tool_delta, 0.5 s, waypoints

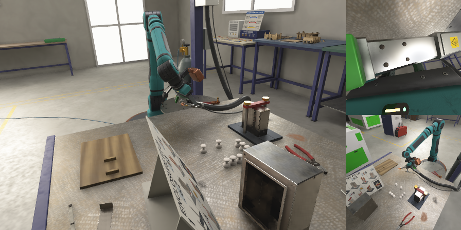R 76 426 1138, 50 81 31, -51 -1 86, 38. Camera 562, -2 40 91, 100 5 0

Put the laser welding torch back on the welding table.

R556503567501503498490
